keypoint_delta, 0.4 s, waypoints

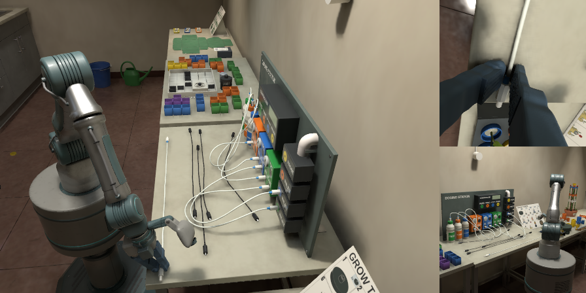R -166 835 595, 30 95 4, 95 -30 9, 11. Base. Camera 849, 0 56 83, 100 -1 0

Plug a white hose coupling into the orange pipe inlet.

R541366507514494524486499538 B500500500
